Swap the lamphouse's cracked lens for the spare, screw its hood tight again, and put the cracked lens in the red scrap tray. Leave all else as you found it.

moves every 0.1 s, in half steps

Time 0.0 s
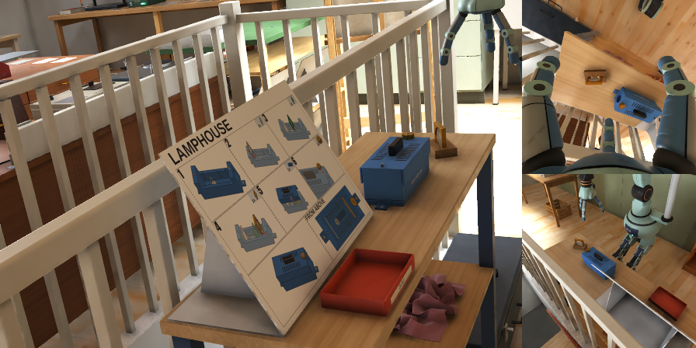C519 R608577612500600501451501413142t500418647i571541647m429541647e677486565

hold
B502502500
B508509500
B515517500
B521523500
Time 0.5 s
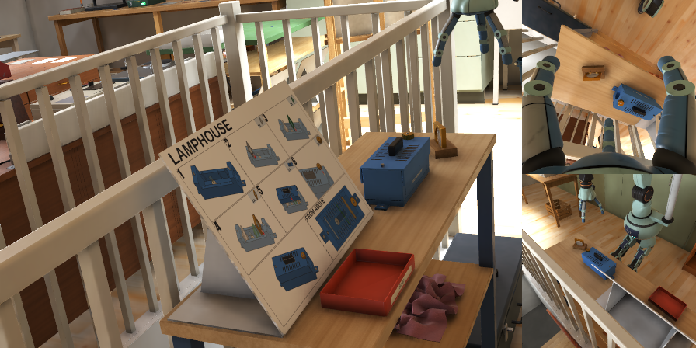C519 R602576610499600501451500413142t500418647i571541647m429541647e672486563

B525528500
B527531500
B526529500
B524526500
B518520500
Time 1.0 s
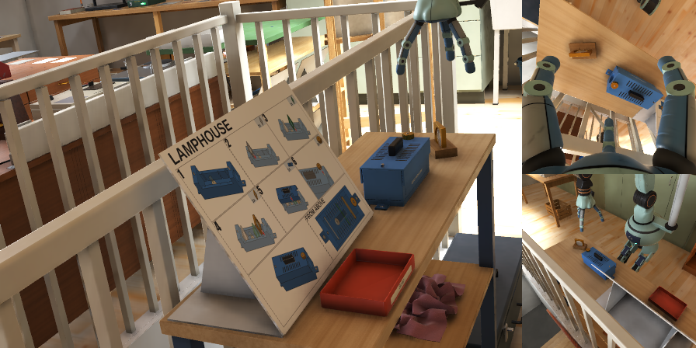C519 R582577603500600501451501413142t500418647i571541647m429541647e652486557

B511513500
hold
hold
hold
hold
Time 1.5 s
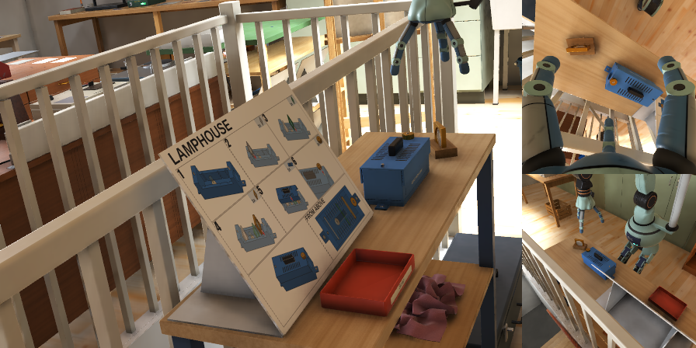C519 R580576602500600501451500413142t500418647i571541647m429541647e648486555

hold
hold
hold
R497502499500510500500t500507500i494497500m506497500
R495506498500522500500t500512500i490494500m510494500
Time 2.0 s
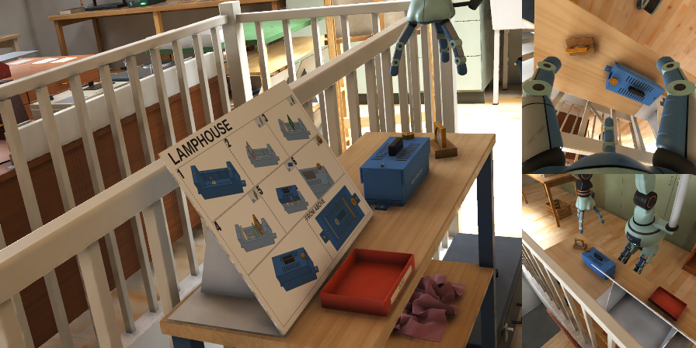C519 R579577602500600501447501415140t500422647i567539647m433539647e648486555

R490510499500536500500t500511500i490494500m510494500
R487512498500548500500t500509499i491495499m509495499
R485514497500556500500t500506500i491495500m509495500
R485516497500562500500t500505500i490495500m510495500
R485518497500564500500t500505500i490494500m510494500
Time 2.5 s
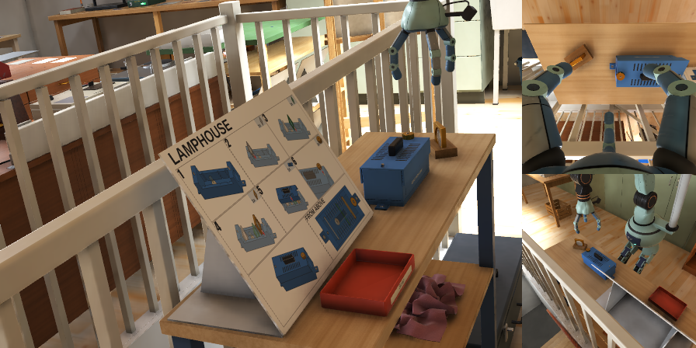C519 R576581601500600501413500451107t500435647i552530647m448530647e645488557

R485518497500564500500t500507500i490494500m510494500
R482516496500564500500t500508500i490494500m510494500
R484516495500562500500t500508500i490494500m510494500
R485516497500564500500t500508500i490494500m510494500
R483516498498564501500t500508500i490494500m510494500
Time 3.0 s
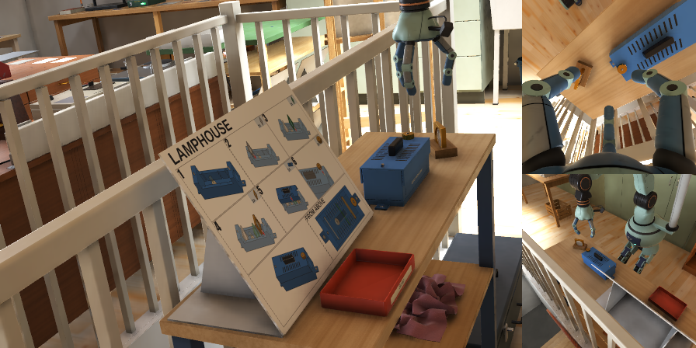C519 R571585600500600501400500510077t500447647i537522647m463522647e641490559

R482516496498564501500t500509500i489494500m511494500
R484518495500564500500t500511500i489494500m511494500
R485516497502564499500t500512500i494496500m506496500
R485516497500564500500t500512500i495497500m505497500
R485518497500562500500t500512500i497498500m503498500
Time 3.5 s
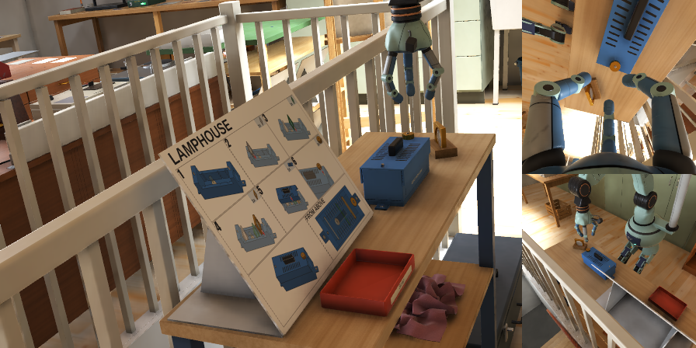C519 R566590599500600500424500565048t500464647i526515647m474515647e637492560

R485516497500560500500t500503499i494497498m506497498
R487516498500560500500t500514495i480489491m520489491
R489518497500558500500t500504499i495497498m505497498
R492520498500554500500t500515495i486492493m514492493
R493520499500550500500t500498503i510506505m490506505
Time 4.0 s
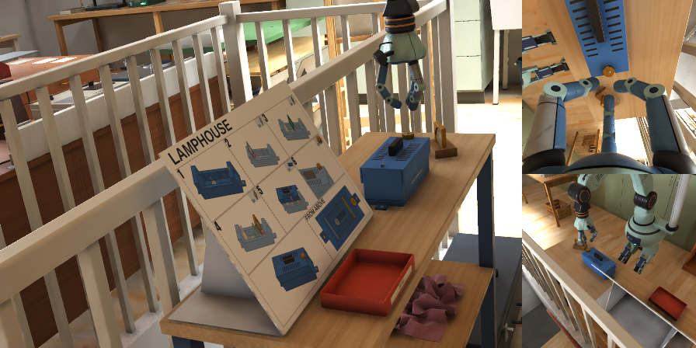C519 R563595599500600500468500595017t500478643i512507641m488507641e633494562

R496520500500548500500
R497520499500546500500
R500520500503544501500
R500518500502542499500t500499500i502501500m498501500
R500518500500540500500
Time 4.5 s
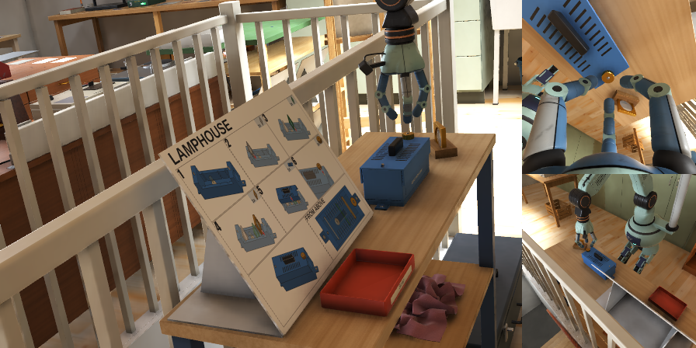C519 R563600599500600500506500600038t500473647i523514647m477514647e631496563

R498520501500538500500
R500516500500530500500
R500510500500522500500
R500504500500512500500
R500502500
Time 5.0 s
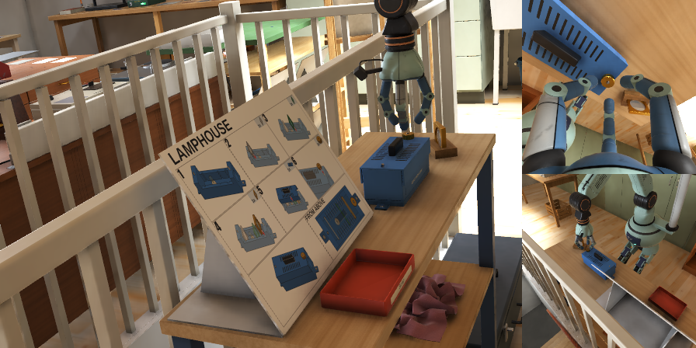C519 R563603599500600500531500595039t500472647i523514647m477514647e629497564

hold
hold
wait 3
R503514498t500503499i497498499m503498499
R505526497t500507498i492495497m508495497
R503532498t500503499i497498499m503498499
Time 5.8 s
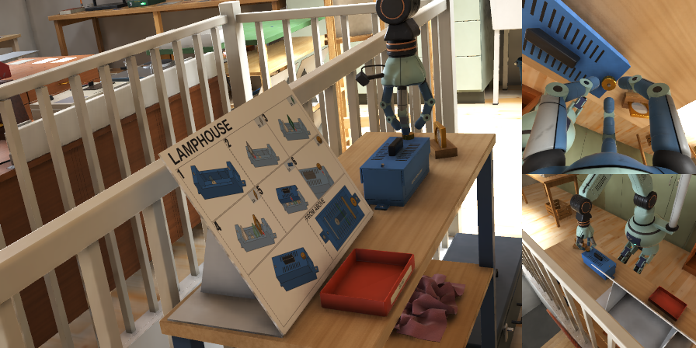C519 R563607598500600500531500595029t500477645i519511645m481511645e629498564

R500528500t500506498i492495497m508495497
R500516500t500498501i503502502m497502502
hold
Rm495503503
R500500500m497501501
Rt500504500i497498500m504498500
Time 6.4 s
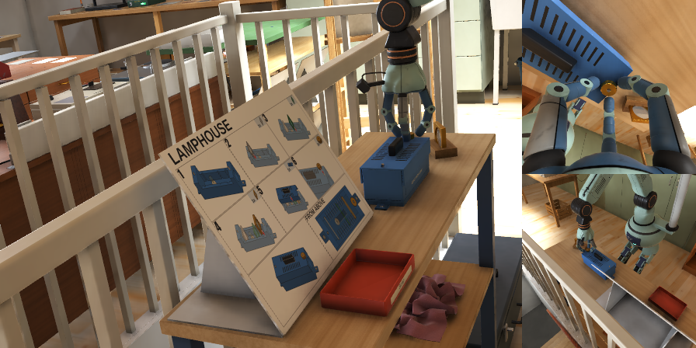C519 R563610598500600500531500595032t500476646i520512646m479512647e627499565

R500500500
Ri496498500m505497499
Rt500504500i496498500m500499499
Rt500504501i496498501
Rt500501500i497498500m499500500
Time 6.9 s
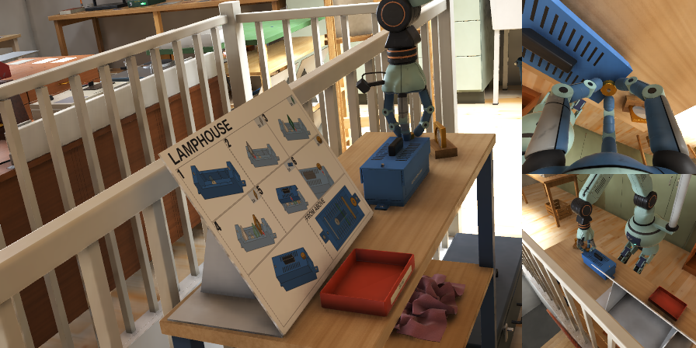C519 R563610598500600500531500595023t500481647i516510647m482510646e627499565

Rt500503498i495496497m506497498
Rt500508495i489493493m513493495
R500500500500496500500t500510495i487492492m514492493
R500498500501470502500t500507497i490494495m509495496
R500498500501440502500
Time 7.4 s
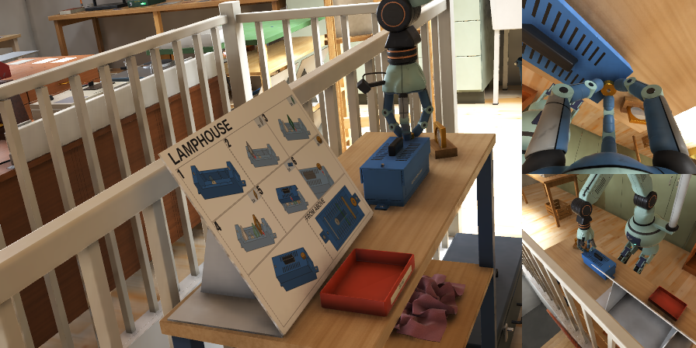C519 R563610598500600500521500598019t500482646i514509646m484508645e628499565

R500498500500414500500
R500498500498398501500t500508496i490493494m510496495
R502498499498392501500t500509496i489492493m512495494
R502498499500388500500t500510495i488491492m513494493
R500498500500388500500t500511495i486490492m514493493
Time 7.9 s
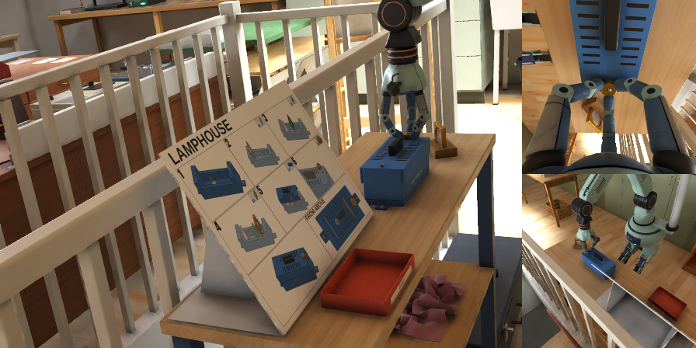C519 R563610598500600500434500575019t500482645i515509646m485509645e628498565

R500498500498390501500
R500498500498390501500i487490492
R500498500500390500500
R500498500500388500500
R501498502498388501500
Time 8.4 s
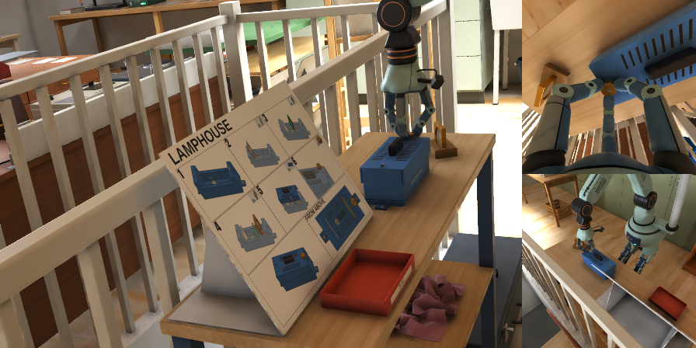C519 R563610598500600500402500480019t500482645i515509646m485508645e627499565

R501498502499390503500
R500498500501390502500
R500498500500388500500
R500498500500390500500
R501498502498390501500
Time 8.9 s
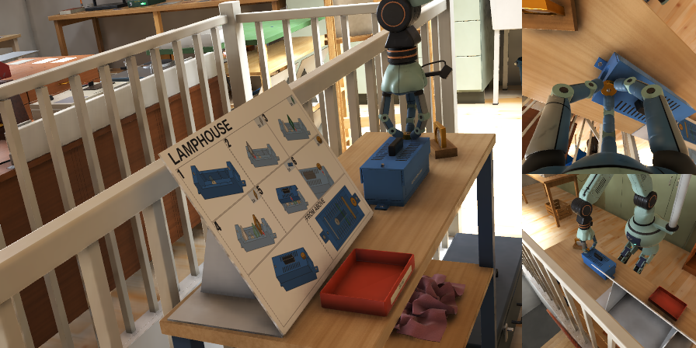C519 R563610598500600500459500409019t500482645i515509646m485508645e628498565

R501498502498388501500
R500498500501390502500
R500498500501390502500
R500498500500404500500
R500498500500424500500
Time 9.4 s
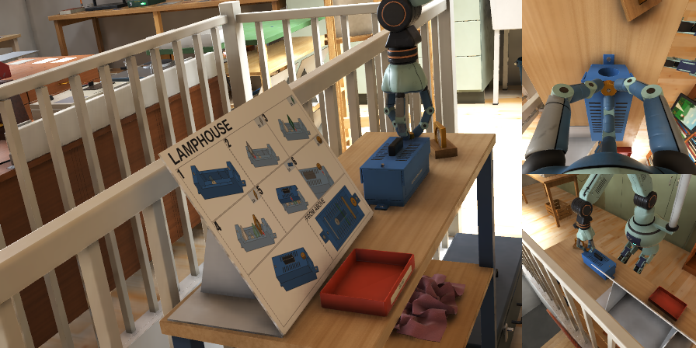C519 R563610598500600500563500422019t500482645i515509646m485509645e628498565

R500498500500456500500
R500498500500484500500
Rt500506497i492492495m508495496
hold
hold
hold
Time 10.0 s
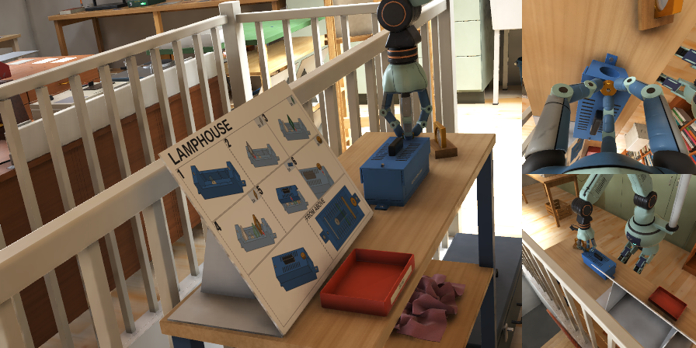C519 R564610598500600500577500436020t500481646i515508646m484508645e628498565

R498498501500506500500t500504499i495496498m504498498
R498498501500514500500t500501500i499500500m501500500
R498498501500538500500t500498500i502501500m498501500
R500500500500564500500
R500500500500590500500
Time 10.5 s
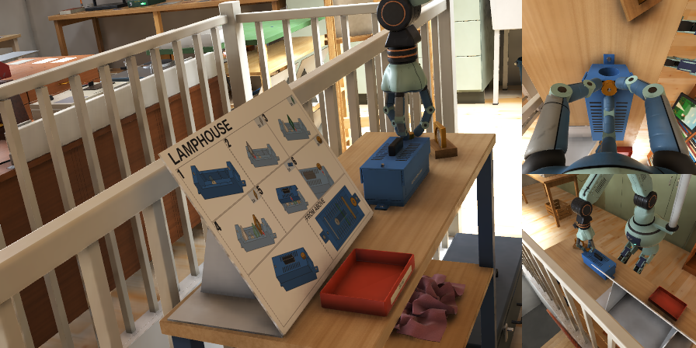C519 R563610598500600500548500412024t500480646i518509646m483510646e628498565

R500500500500608500500
R500500500501614497500
R500500500501616497500
R500500500500616500500
R500500500500614500500
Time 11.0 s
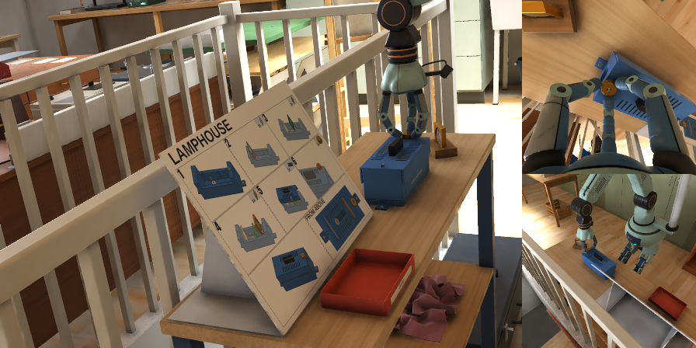C519 R563609598500600500446500416024t500479646i518509646m482510646e628498565

R500500500502614499500
R500502500501616497500
R500500500500616500500
R500500500500614500500i501501500
R500500500500616500500t500499500m499501500
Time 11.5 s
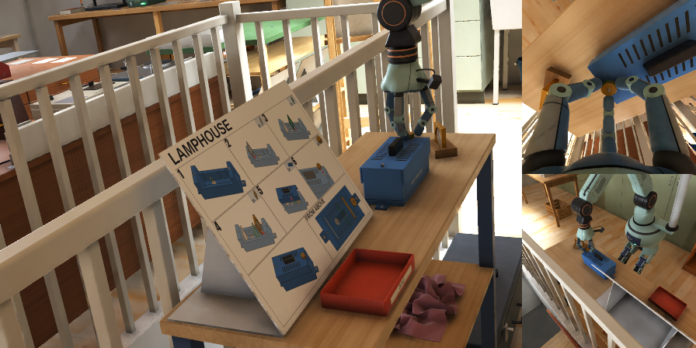C519 R563610598500600500400500510025t500479646i518510646m482510646e628498565

R500500500500618500500
R500500500500614500500t500499501i501501500m499501501
R500500500501616497500t500499501m499501501
R500500500501616497500m499501501
R500500500500614500500t500499500
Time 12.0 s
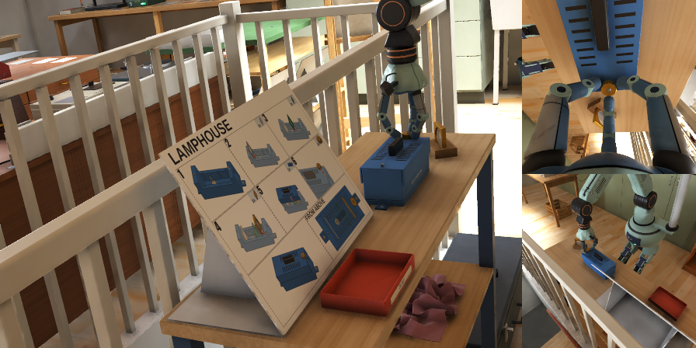C519 R563610598500600500463500593028t500478647i519511646m481511646e628499565

R500500500500616500500
R500500500502616499500
R500500500502616499500
R500500500500614500500
R500500500500614500500
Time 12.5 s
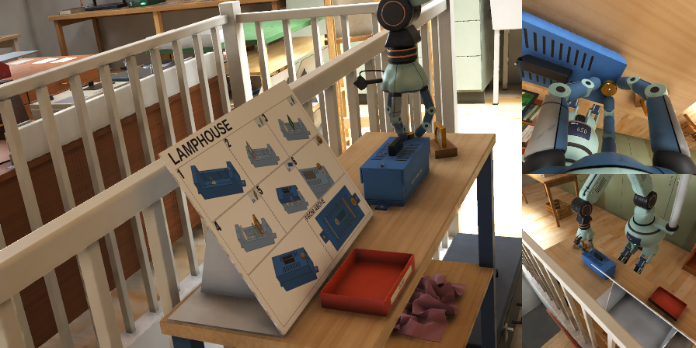C519 R563610598500600500566500576029t500477646i519511646m481511647e628498565

R500500500502616499500
R500500500502616499500
R500500500500612500500
R500500500500598500500
R500500500502578499500
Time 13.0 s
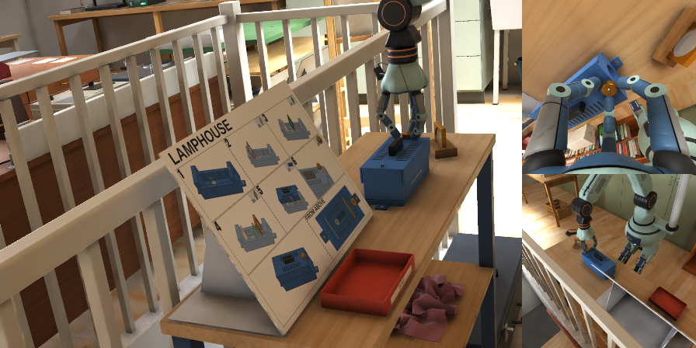C519 R563610598500600500600500493029t500477646i519511646m481511647e628498565

R500500500502544499500
R500500500500516500500
hold
hold
R500500500500496500500t500505500i496498500m504498500
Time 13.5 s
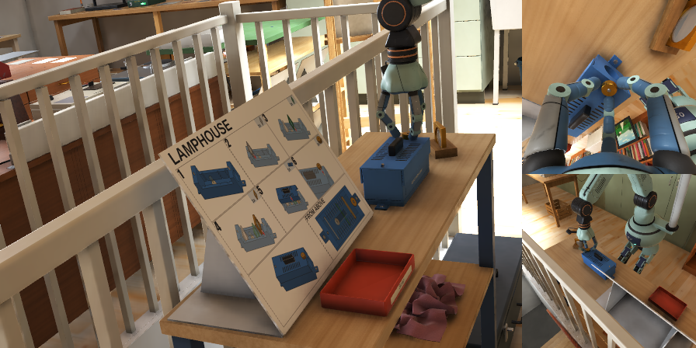C519 R563610598500600500596500473029t500477646i519511646m481511647e628498565

R500500500500492500500
R500500500500486500500m504497500
R500500500500480500500t500500499i499500499m502499499
R500500500500460500500t500503498i495497497m506497497
R500500500500438500500t500507496i491494495m510495494
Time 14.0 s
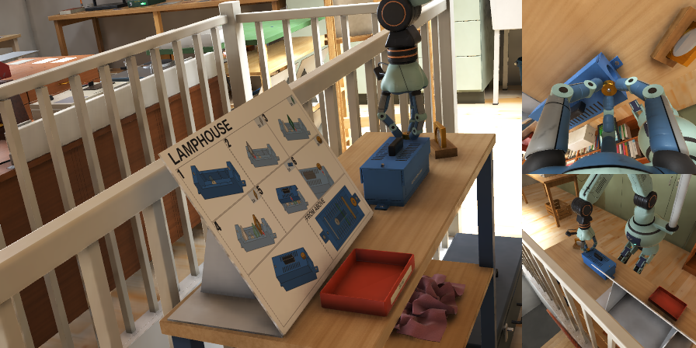C519 R563610598500600500600500499021t500481646i516510646m483509646e628498564

R500500500500418500500t500509496i489493494m513493493
R500498500498402501500i489493494
R500498500498394501500t500509497i489493494m513494494
R500498500500394500500
R500498500500394500500
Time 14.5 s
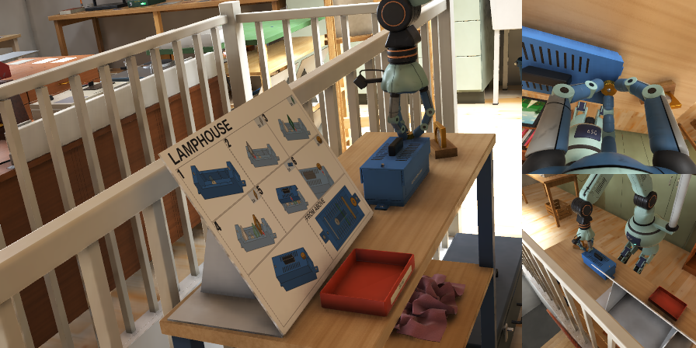C519 R563610598500600500560500580019t500483646i515509645m484508646e628498565

R500498500498396501500
R500498500498394501500
R500498500498392501500
R500498500500394500500
R501498502501396502500
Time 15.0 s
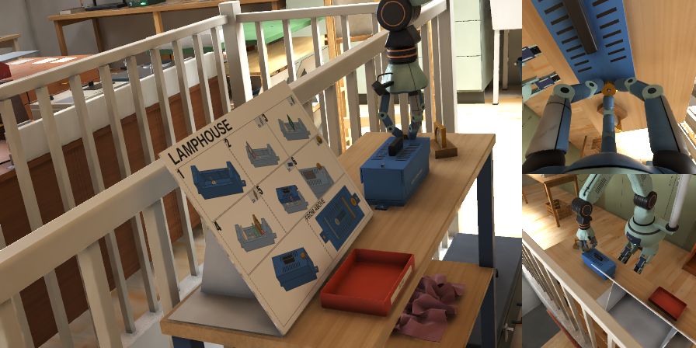C519 R563610598500600500464500593019t500483646i515509645m484508646e628498565

R500498500499396503500
R500498500498394501500
R500500500500392500500
R500498500500392500500
R500498500500394500500
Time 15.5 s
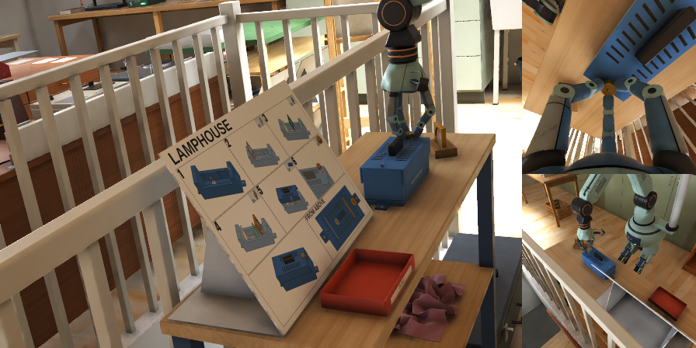C519 R563609598500600500402500520019t500483646i515509645m484508646e628498564

R500500500498394501500
R500498500498394501500
R500498500500394500500
R500498500501394502500
R500498500498392501500
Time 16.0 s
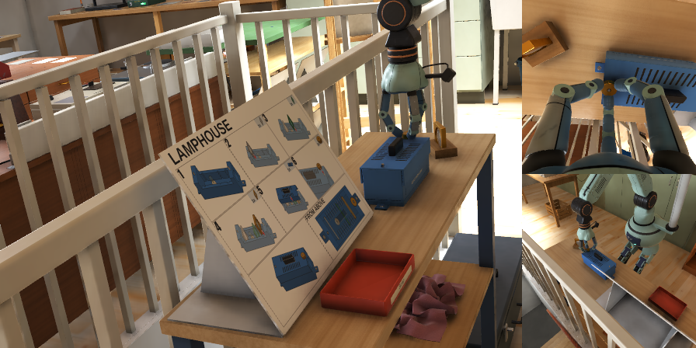C519 R563609598500600500431500428019t500483646i515509645m484508646e628498564

R500498500498392501500
R500498500500394500500
R500498500501394502500
R500498500499394503500
R500498500498394501500t500509496m513495494
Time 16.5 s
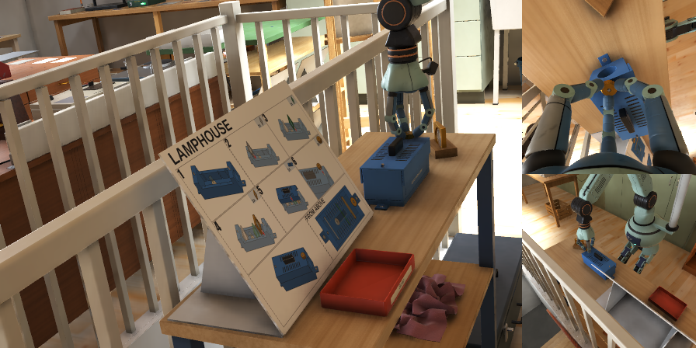C519 R563609598500600500524500403019t500483646i515509645m484508646e628498565

R500498500500398500500
R500498500500410500500
R500498500500428500500
R500498500500460500500
Rt500507497i491493496m511496495
